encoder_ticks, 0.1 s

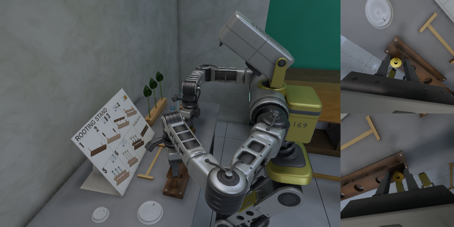R joints 85 13 -81 105 -92 99 102, 357 14 117, 0 0 -100, -19 -98 0, 37. L joints 93 71 -88 123 -87 93 -102, 357 279 117, 0 0 -100, 42 -91 0, 37. Torso joints 350. Base. Camera 171 854 722, 27 -81 -52, -96 -29 -4
3017,2201,1128,3245,998,3172,3208,37,3103,2850,1042,3451,1059,3106,886,37,350,0,0,2048

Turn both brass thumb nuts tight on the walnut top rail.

3021,2201,1124,3243,1001,3169,2883,37,3092,2852,1053,3450,1056,3109,1208,37,350,0,0,2048
